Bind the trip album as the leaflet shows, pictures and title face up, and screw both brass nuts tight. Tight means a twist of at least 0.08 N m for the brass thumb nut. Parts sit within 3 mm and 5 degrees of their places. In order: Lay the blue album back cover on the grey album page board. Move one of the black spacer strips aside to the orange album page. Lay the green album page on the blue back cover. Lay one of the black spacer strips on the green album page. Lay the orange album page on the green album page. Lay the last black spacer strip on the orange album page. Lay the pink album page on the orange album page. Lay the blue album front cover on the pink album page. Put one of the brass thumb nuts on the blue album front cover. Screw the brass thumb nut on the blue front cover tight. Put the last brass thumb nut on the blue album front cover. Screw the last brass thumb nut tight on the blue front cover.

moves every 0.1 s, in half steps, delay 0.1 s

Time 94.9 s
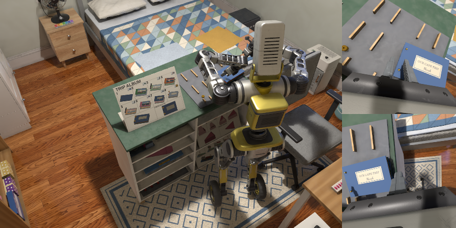C549 R628838680471594519577511562000e689788613 L584838635453583529551499586033e544775598

R533500534493500505500 L549500493490428480500e561500509
R518498519 L554502494496428478500e556498506
L554504496500428478500
R500498500 L555504498501428475500
L553504500504428477500
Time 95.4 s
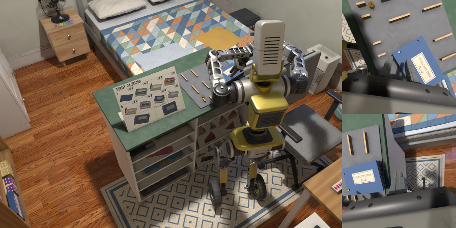C549 R633837685469594516577515562000e687788614 L598839634463593496487499599033e557778600

L555504500506428478500
L557504501510428480500
L556504504513428481500e510506500
L556508506515428481500
L552514506517428484500
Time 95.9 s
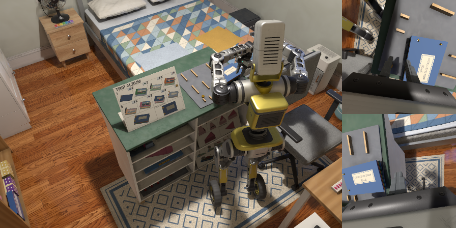C549 R633838685469594516577515562000e687788614 L611840634485598487433499574033e561781600

L546524507520430486500
L538534507520434490500
L526544507517442493500
L513548504509464496500
L505542503
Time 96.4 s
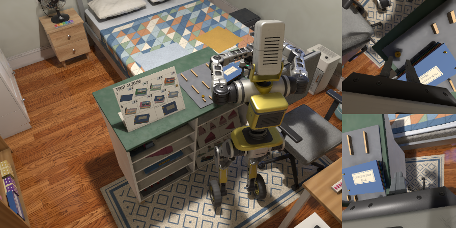C549 R633838685469594516577515562000e687788614 L621848636499600499403499525033e560788599

L500524502
L500508500
hold
hold
L500500500
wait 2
L500502500500516500500
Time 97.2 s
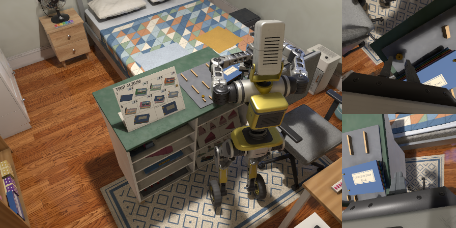C549 R633838685469594516577515562000e687788614 L622853636499600500403499523033e561789599

L500504500500532500500
L500506498500538500500
L500506498500538500500
L500504500500538500500
L500504500500538500500
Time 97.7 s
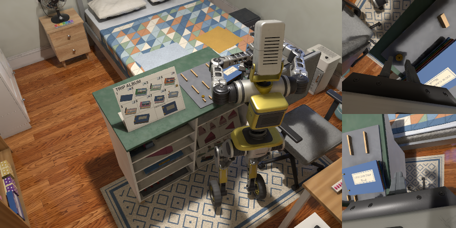C549 R633838685469594516577515562000e687788614 L622854636500600500413500550033e561790599

L500504500500538500500
L500504500500540500500
L500506500500540500500
L500506500500538500500
L500504500500538500500
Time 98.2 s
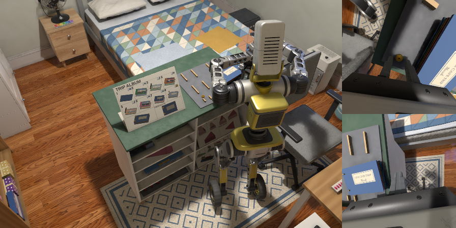C549 R633838685469594516577515562000e687788614 L622855636500600500439500579033e561791599

L500504500500538500500
L500504498500538500500e498494500
L500506498500538500500
L500504500500538500500
L500506500500538500500
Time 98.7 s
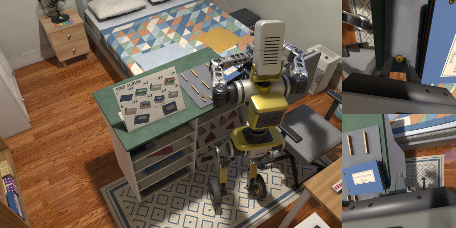C549 R633838685469594516577515562000e687788614 L622856636500600500467500594033e561791599

L500504500500538500500
L500504500500538500500
L500504500500538500500
L500506500500538500500
L500506500500538500500
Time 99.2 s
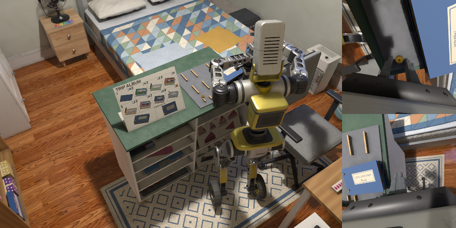C549 R633838685469594516577515562000e687788614 L622857636500600500502500600033e561792599

L500506500500536500500
L500512500500528500500
L500518500500516500500
L500514500
L500504500500502500500
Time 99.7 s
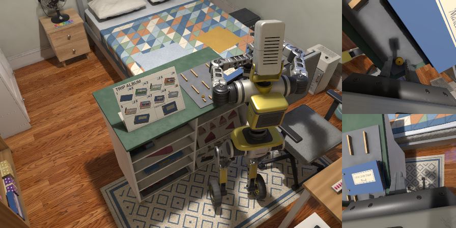C549 R633838685469594516577515562000e687788614 L622860636500600500526500596033e561793598

L500500500
L500500500500500500481
hold
hold
hold
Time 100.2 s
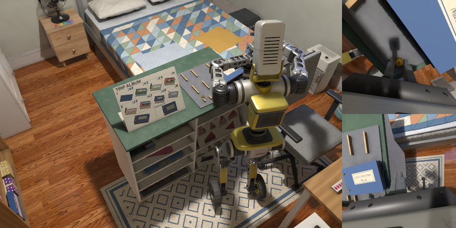C549 R633838685469594516577515562000e687788614 L622861636500600500527500596021e561793598

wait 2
L500476500e499480504
L500454500500498500500
R500500500 L500440500500486500500
L500444500500468500500
L498456500500450500500
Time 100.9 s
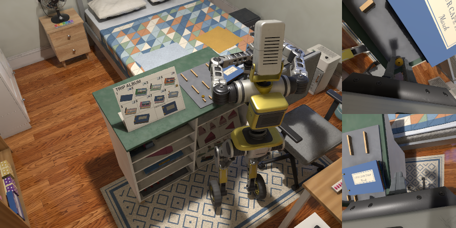C549 R633838685469594516577515562000e687788614 L622850636500600500516500599021e560787599

L496472499500438500500
L494482499500432500500e490488500
L494484499500430500500e490486500
L494482499500430500500
L491484498498430500500
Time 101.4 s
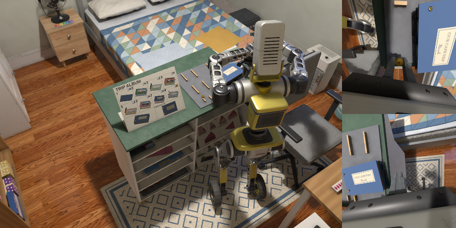C549 R633838685469594516577515562000e687788614 L620844636500600501456499590021e558784600

L489486498500430498500
L487486498500430498500
L485488497500430500500
L485492497498430500500e488490500
L483494497500430500500
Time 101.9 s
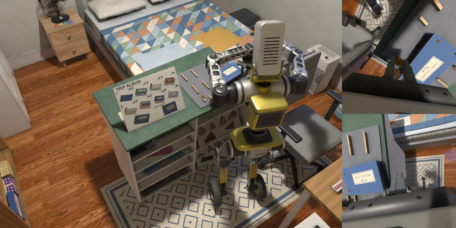C549 R633838685469594516577515562000e687788614 L617841635500600500411500546021e554783599

L481496498500430500500
L481498496500430500500
L481500498500430500500
L483502497500430500500
L481502498500430500500e481498498
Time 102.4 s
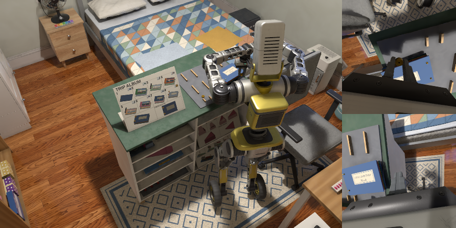C549 R633838685469594516577515562000e687788614 L612840634500600500401500483021e549783599

L483502497500430500500e479496496
L481502498500430500500e479498496
L481504498500430500500e483504497
L482504499500430500500e481502496
L482506499500428500500e487504498
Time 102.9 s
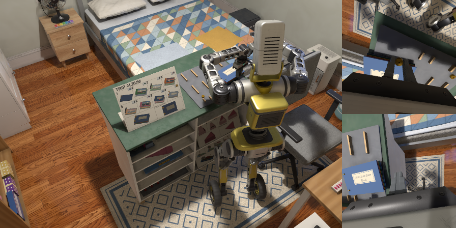C549 R633838685469594516577515562000e687788614 L607841633500600501432500427021e544783598

L484506499500430500500e485504497
L482506499500430500500e485504497
L482506501500430500500e483504495
L480508504500434498500e483506495
L477512506500442500500e480508494
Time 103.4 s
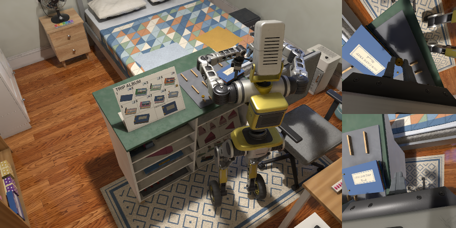C549 R633838685469594516577515562000e687788614 L602843634500600500489500401021e540784597

L472518512500464500500e483506495
L470522516e485510495
L480514514500498500500
hold
hold
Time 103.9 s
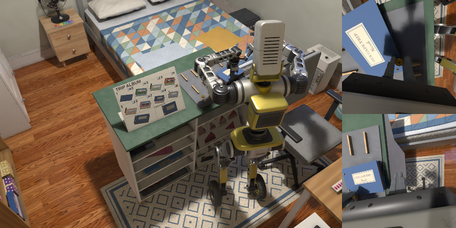C549 R633838685469594516577515562000e687788614 L597847637500600500505500400021e537786596

hold
hold
L487500496500502500500
L473502495500504500500
L462504495500504500500
L462504493498506500500
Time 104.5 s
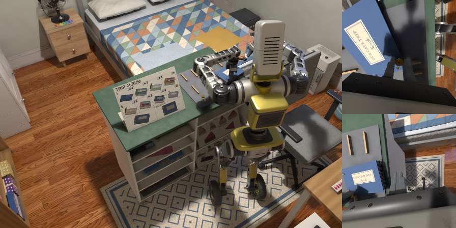C549 R633838685469594516577515562000e687788614 L593847636500600501503501400021e533786595

L468502494
L475502495500504500500
L485504497500502500500
L496508499
L500510502
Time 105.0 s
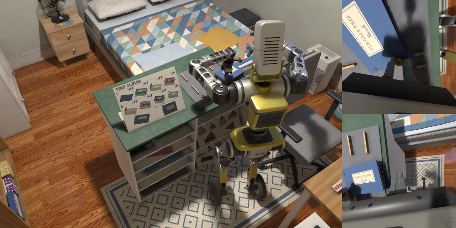C549 R633838685469594516577515562000e687788614 L586848635500600500500500400021e528787593

L500510502
hold
hold
hold
R498504480 L500502500500544500500
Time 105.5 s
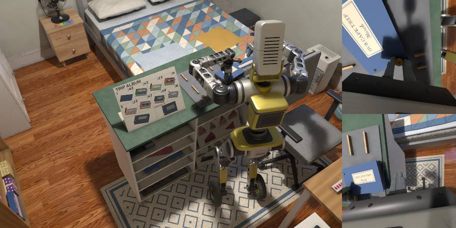C549 R633838685469594516577515562000e687788614 L586849635500600500500500400021e528788593

R495508454 L502502502500590500500e500494500
R493514430 L502502502500610500500
R490518418500502500500 L502502502500610500500
R491520410 L502502502500610500500e502494502
R489522410 L503502504500610500500
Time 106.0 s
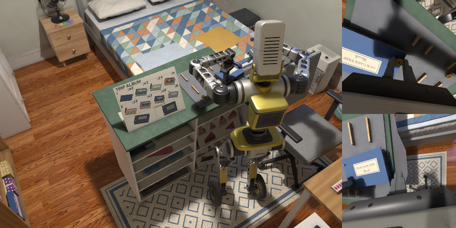C549 R631841667469594517578514561000e701790609 L587849635500600500421500439021e529787593

R486534419 L505502503500610500500
R484546436 L504502501500610500500
R485546464 L502502502500610500500e502496502
R488540490 L502502500500610500500
R491526504 L502502500500610500500
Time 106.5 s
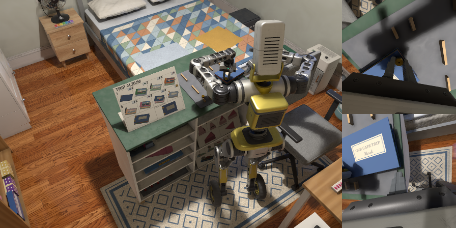C549 R627852653469594517578515561000e705795605 L587849635500600500410500544021e529786594

R493510507 L504502499500612500500e500494500
R495500507 L504502499500612500500
R495498505 L504502497500610500500
L502502498500610500500
R500500502 L500502498500610500500e498494500
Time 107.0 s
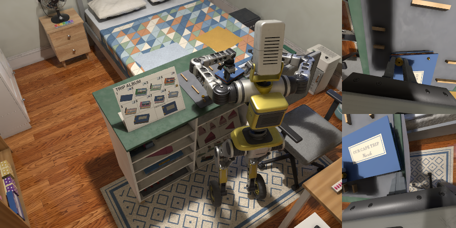C549 R626852655469594517578515561000e703795606 L588849635500600500489500599021e529785594

Re500494502 L500500498500610500500
L500500498500610500500
L499500496500610500500
L497500496500610500500
L498500498500610500500
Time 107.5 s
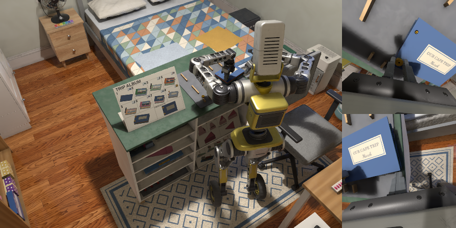C549 R626853655469594517578515561000e703794606 L588849634500600500578500562021e529785593

L498500498500610500500e500496500
L498500498500610500500
L498500500500610500500
L498500500500610500500
L496500501500602500500e498494500
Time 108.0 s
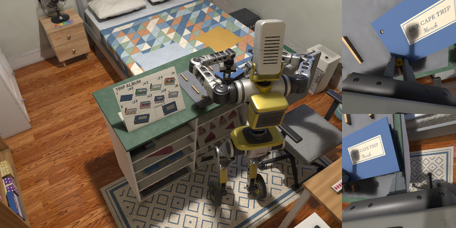C549 R626853655469594517578515561000e703794606 L587849634500600500595500468021e529784593

L498500500500566500500
hold
hold
hold
L500500500500500500514
L500500500500500500512
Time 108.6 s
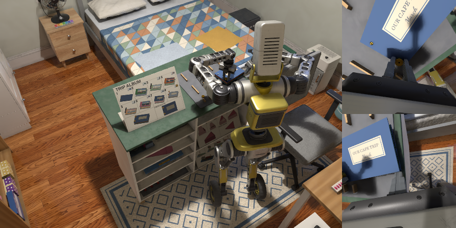C549 R626852655469594517578515561000e703795607 L587849634500600500587500450021e528784593

hold
hold
L500500500500494500500
L500500502500456500500
L500500502500414500500
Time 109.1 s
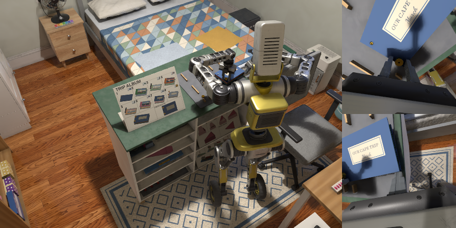C549 R626853655469594517578515561000e703795607 L587849634500600500589500454033e528784593

L502500502500394500500e502502500
L502500502500390500500
L500502502500390500500e502498502
R500502500 L500502500500390500500
L500498500500390500500
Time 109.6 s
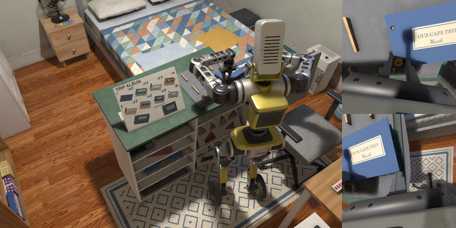C549 R626853655469594517578515561000e703795606 L587850635500600500588500547033e529784593

L500498498500390500500
L500502500500390500500e500496500
L500500500500390500500
L500500500500390500500
L500500500498390500500
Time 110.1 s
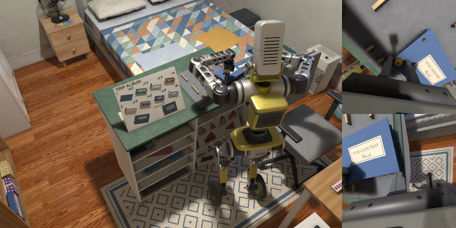C549 R626852655469594517578515561000e703794607 L587849635500600501507499600033e529785593

L500500500498390500500
L500500500500390500500e500500500
L500500500500390500500
L500500500500390500500
L500502500500390500500e500502500
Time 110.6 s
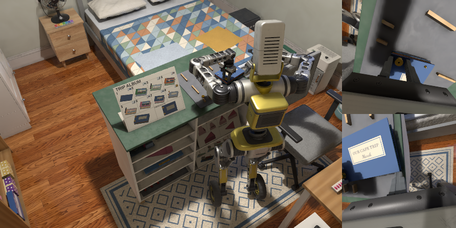C549 R626852655469594517578515561000e703794606 L587849635500600500419500559033e529786593

L500500500500390500500
L500498500500390500500
L500500500500390500500e500502500
L500500500500390500500
L500500500500390500500
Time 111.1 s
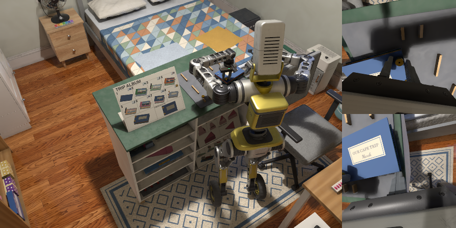C549 R626853655469594517578515561000e703794607 L587850635500600500407500464033e529786593

L500500500500390500500e500502500
L500500500500390500500
L500500500500390500500
L500502500500398500500
L500500500502434500500e500500500
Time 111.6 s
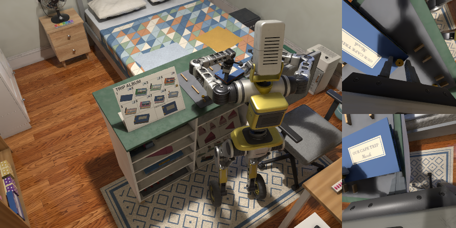C549 R626852655469594517578515561000e703794607 L587850635500600500489500401033e529788593

hold
hold
L500500500500500500481
hold
hold
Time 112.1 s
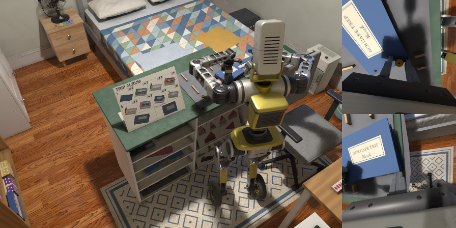C549 R626853655469594517578515561000e703794606 L587850635500600500500500400020e529787593

hold
L500500500500508500500
L500500500500546500500
L500500500500586500500
L500500500500606500500e500490502
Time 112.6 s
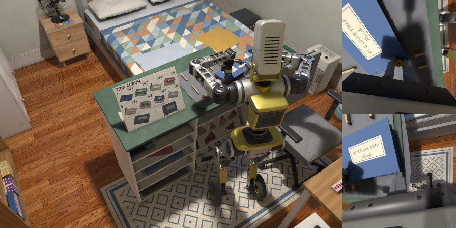C549 R626852655469594517578515561000e703794606 L587850635500600500478500402020e528788593

L500500502500608500500
L500500502500610500500
L500500502500610500500
L500500500500610500500
L500500500500610500500e502494502
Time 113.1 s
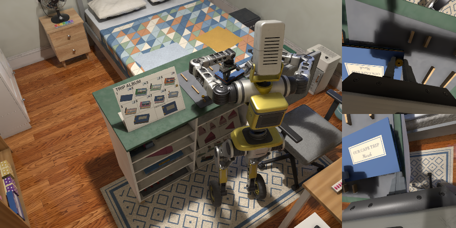C549 R626852655469594517578515561000e703794607 L587850635500600500406500466020e529787593

L500500500500610500500
L500500500500610500500
L500500500500610500500e502496502
L500500500500610500500
L502500500500610500500
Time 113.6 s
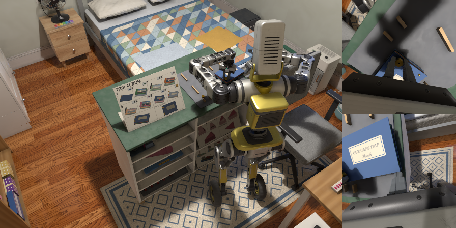C549 R626852655469594517578515561000e703794606 L587850635500600500427500569020e529785593

L502500500500610500500
L502500500500610500500e500494500
L500500500500612500500
L500500500500612500500
L500500500500610500500
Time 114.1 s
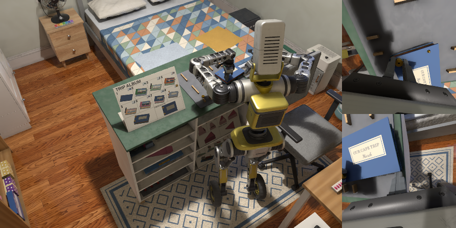C549 R626853655469594517578515561000e703794606 L587850635500600500520500598020e529785593

L500498500500610500500e498490500
L500498498500610500500
L500498498500610500500
L500498500500610500500
L500500500502610500500e500494500
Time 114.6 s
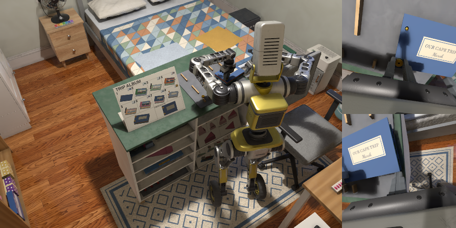C549 R626852655469594517578515561000e703795607 L587850635500600500593500536020e529785594

L500500500502610498500
L500500500500610500500
L500498500500602500500
L500498500500566500500
hold
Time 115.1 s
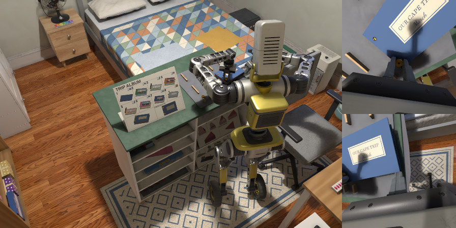C549 R626853655469594517578515561000e703794607 L587850635500600500589500454020e529784593

hold
hold
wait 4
L498498500500500500515
L500498500500500500513
L500498500
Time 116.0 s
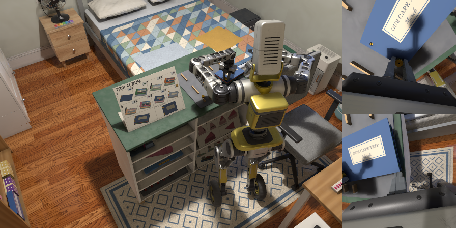C549 R626852655469594517578515561000e703794607 L587849635500600500587500450035e529784593

hold
L500500500500476500500e500496500
L500500500500434500500
L500500500500402500500
L500502498500392500500e500502500
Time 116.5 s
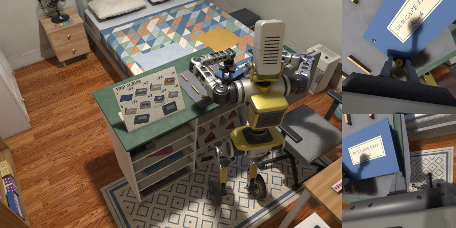C549 R626852655469594517578515561000e703794606 L587849635500600500598500479033e529784593

L500500498500390500500
L500500500500390500500e500498500
L500500500500390500500
L500500500500390500500
L500500500500390500500e502500502
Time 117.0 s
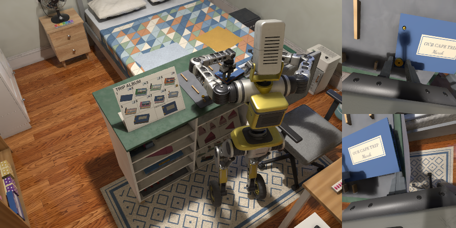C549 R626853655469594517578515561000e703794606 L587849635500600500570500571033e529785593

L500500500500390500500
L500500500500390500500
L500500500500390500500e500500500
L500500500500390500500
L502500500500390500500
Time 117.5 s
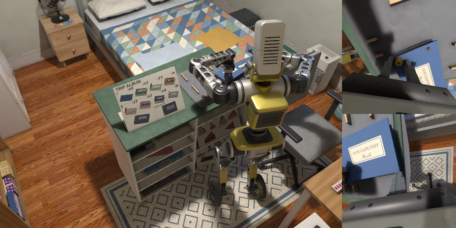C549 R626853655469594517578515561000e703794607 L587849635500600500477500597033e529785593

L500500500500390500500e500502500
L500500500500390500500
L500500500500390500500
L500500500500390498500e498504498
L500500500500390500500
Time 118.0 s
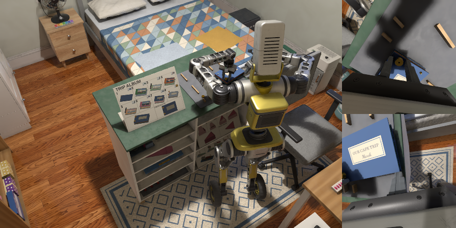C549 R626852655469594517578515561000e703794607 L587849634500600500406500533033e528786593

L500500500500390500500
L500500500500390500500e500502500
L500500500500390500500
L500500500500390500500
L500500500500390500500e500502500
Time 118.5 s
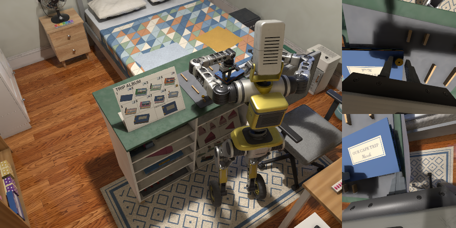C549 R626853655469594517578515561000e703794607 L587849634500600500428500430033e529787593

L500500500500390500500
L500500500500390500500
L500500500500414500500e498500498
L500500500500456500500
hold
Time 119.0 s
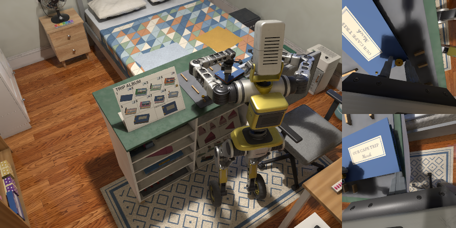C549 R626852655469594517578515561000e703794607 L587849635500600500498500400033e528787593

hold
L500500500502502500481
hold
L500500500500500500500
hold
